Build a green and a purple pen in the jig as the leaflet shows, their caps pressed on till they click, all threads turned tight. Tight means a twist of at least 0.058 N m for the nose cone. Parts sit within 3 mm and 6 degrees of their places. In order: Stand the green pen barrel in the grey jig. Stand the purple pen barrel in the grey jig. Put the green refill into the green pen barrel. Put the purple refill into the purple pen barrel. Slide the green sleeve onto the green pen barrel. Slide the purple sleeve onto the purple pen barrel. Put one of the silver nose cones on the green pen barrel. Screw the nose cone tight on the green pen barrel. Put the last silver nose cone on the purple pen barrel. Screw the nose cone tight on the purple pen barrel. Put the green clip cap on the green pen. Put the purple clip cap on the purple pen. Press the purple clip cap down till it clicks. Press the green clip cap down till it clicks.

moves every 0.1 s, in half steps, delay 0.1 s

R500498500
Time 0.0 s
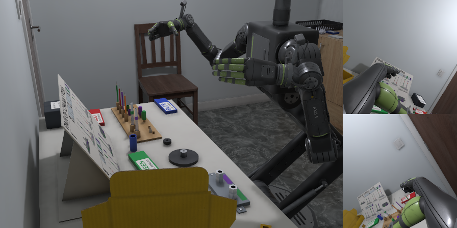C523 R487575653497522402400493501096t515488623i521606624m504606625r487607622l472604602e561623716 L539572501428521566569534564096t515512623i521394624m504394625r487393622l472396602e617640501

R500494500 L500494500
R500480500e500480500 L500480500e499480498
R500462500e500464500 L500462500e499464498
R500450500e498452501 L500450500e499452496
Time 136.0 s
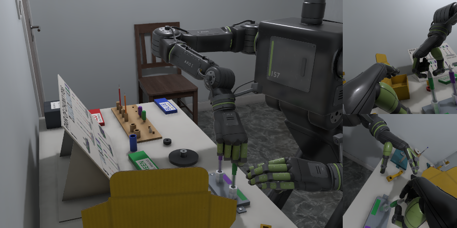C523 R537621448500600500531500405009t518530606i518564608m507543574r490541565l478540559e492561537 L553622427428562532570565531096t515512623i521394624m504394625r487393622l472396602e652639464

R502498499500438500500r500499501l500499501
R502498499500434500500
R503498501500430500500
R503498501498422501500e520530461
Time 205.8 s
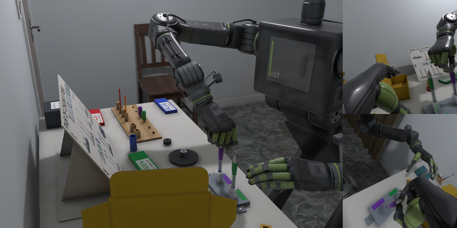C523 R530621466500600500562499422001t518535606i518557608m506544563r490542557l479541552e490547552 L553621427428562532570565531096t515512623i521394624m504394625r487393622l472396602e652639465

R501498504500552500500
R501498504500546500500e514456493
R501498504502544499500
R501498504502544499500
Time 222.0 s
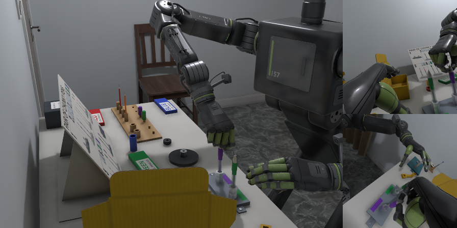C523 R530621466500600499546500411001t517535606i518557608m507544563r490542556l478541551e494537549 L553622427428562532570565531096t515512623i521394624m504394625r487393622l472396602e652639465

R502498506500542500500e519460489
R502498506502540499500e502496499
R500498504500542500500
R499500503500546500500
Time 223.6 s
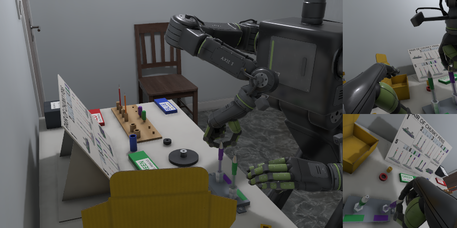C523 R532621467500600500403500525001t517535606i518557608m507544563r490543556l478542550e506553514 L553622427428562532570565531096t515512623i521394624m504394625r487393622l472396602e652639465

R501500504502566499500
R501500504500538500500
hold
R503498501
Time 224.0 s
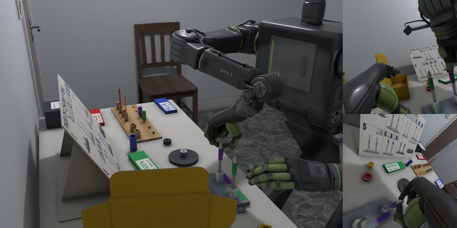C523 R532621468500600500416500555001t517535606i518557608m507544563r490543556l478542550e508559511 L553622427428562532570565531096t515512623i521394624m504394625r487393622l472396602e652639465

hold
hold
hold
Rt501505498i501494497
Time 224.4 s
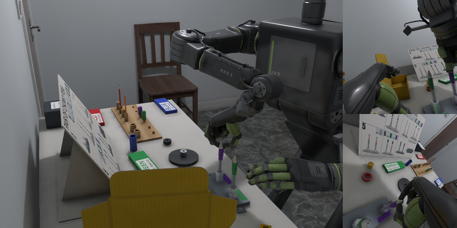C523 R532621468500600500416500554001t517535606i518557608m507544563r490543556l478542550e508559511 L553622427428562532570565531096t515512623i521394624m504394625r487393622l472396602e652639465

R501498502500494500500t500501500i500499500
R501498502500476500500t500498500i500502500
R500498504500454500500t500496500i500504500
R498498505500424500500t500495501i499504499e484446527
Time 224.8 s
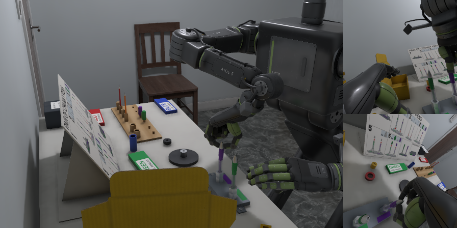C523 R532621467500600500408500539004t517532606i518559608m507544563r490543556l478542550e507557513 L553622427428562532570565531096t515512623i521394624m504394625r487393622l472396602e652639465

R497498503500402500500t500497500e479434540
R497498503500392500500t501500500i499503500m500499505r500498504l501498502
R499498503499392498500i500502500m500500506r500499504l500498505
R497498503499392498500t500501500m500500506r500498507l500499504
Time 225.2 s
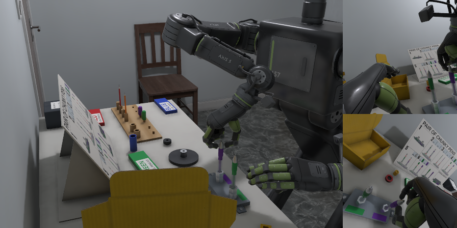C523 R531621467500600501406501465008t518530606i518563608m507544567r490542559l479540553e500547524 L553622427428562532570565531096t515512623i521394624m504394625r487393622l472396602e652639465

R498498501500392500500m500500506r500500504l500499505
R498500501500392500500r500500503e463492597
R498498501498394501500m499500503r500500502l501499504
R498496501497406499500r500500502l501500502
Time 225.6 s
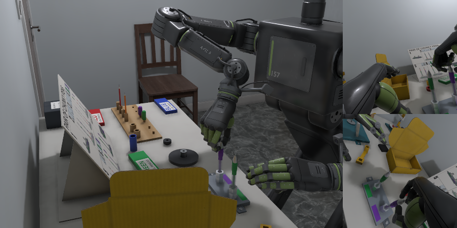C523 R531622467499600501459501409008t517530606i518563608m506544573r490541564l478539558e492545544 L553622427428562532570565531096t515512623i521394624m504394625r487393622l472396602e652639465

R499498498499418498500m500500501e493480551
R499498498499430498500r500499501l500500501
R499498498499440498500r500499501
R499498498500450500500r500499501
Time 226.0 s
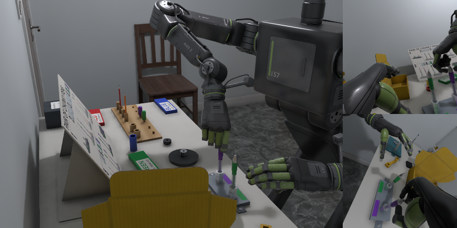C523 R531622467500600500512500401008t517530606i518564608m506544574r490540565l479539560e492540551 L553622427428562532570565531096t515512623i521394624m504394625r487393622l472396602e652639465

R499498498500454500500
R500498500498456501500
R500498500498456501500
R501498502500450500500
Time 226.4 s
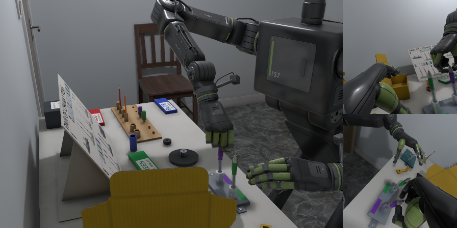C523 R530621466499600500543500410008t517530606i518564608m506544574r490540566l479539560e492540551 L553622427428562532570565531096t515512623i521394624m504394625r487393622l472396602e652639465

R501498502500442500500
R503498501499438498500
R503498501500434500500e495560476
R503498501500422500500
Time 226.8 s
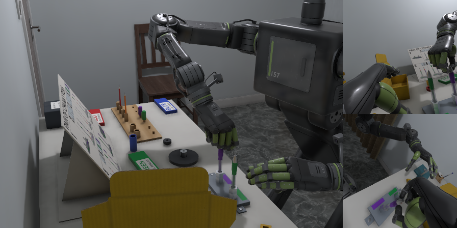C523 R530621466500600500578500437008t517530606i518564608m506544574r490540566l479539560e489555549 L553621427428562532570565531096t515512623i521394624m504394625r487393622l472396602e652639465

R504498499500412500500e512538436
R504500500500400500500
R504498500498394501500e530518414
R505500502500392500500
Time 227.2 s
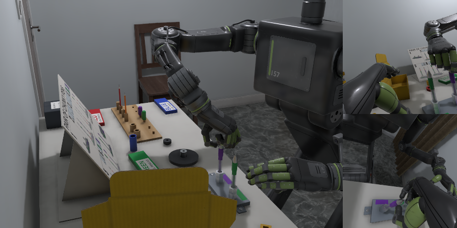C523 R531622466501600499600499503008t517530606i518564608m506544574r490540566l479539560e493562534 L553622427428562532570565531096t515512623i521394624m504394625r487393622l472396602e652639465

R503498503501390502500e545504409
R504498505499390503500
R502498506499394503500e546490429
R500500504501412502500
